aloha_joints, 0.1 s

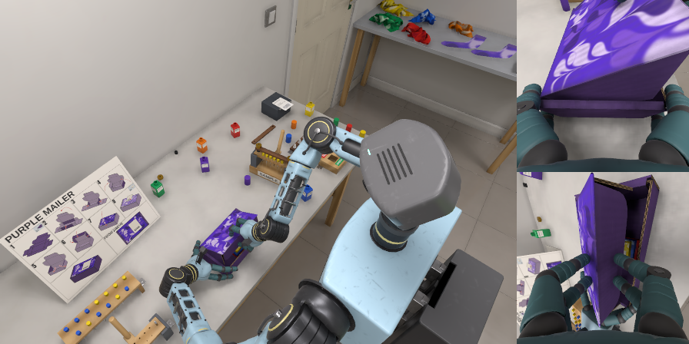R joints 90 5 -131 105 36 -64 -58, 453 4 117, 61 5 -79, -79 -7 -61, 31, tips 18 -24 130, 19 22 130, -19 23 130, -19 -23 130. L joints 21 25 -32 66 89 -63 1, 482 98 41, 8 -79 -60, -99 -10 0, 112, tips 20 85 119, 19 -85 120, -19 -80 123, -19 79 124. Torso joints 817. Base. Camera 32 410 1117, 43 -50 -75, -75 -67 2
[0.365, 0.439, -0.567, 1.156, 1.546, -1.102, 0.013, 1.00, 0.020, 0.085, 0.119, 0.019, -0.085, 0.120, -0.019, -0.080, 0.123, -0.019, 0.079, 0.124, 1.576, 0.094, -2.284, 1.828, 0.625, -1.125, -1.012, 0.27, 0.018, -0.024, 0.130, 0.019, 0.022, 0.130, -0.019, 0.023, 0.130, -0.019, -0.023, 0.130, 0.817, 0.000, 0.000, 0.000]

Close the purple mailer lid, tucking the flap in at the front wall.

[0.368, 0.436, -0.568, 1.150, 1.547, -1.105, 0.012, 1.00, 0.019, 0.083, 0.121, 0.019, -0.080, 0.123, -0.019, -0.078, 0.125, -0.019, 0.079, 0.123, 1.516, 0.090, -2.296, 1.823, 0.511, -1.186, -0.960, 0.27, 0.018, -0.025, 0.130, 0.019, 0.021, 0.130, -0.019, 0.021, 0.129, -0.019, -0.023, 0.129, 0.815, 0.000, 0.000, 0.000]
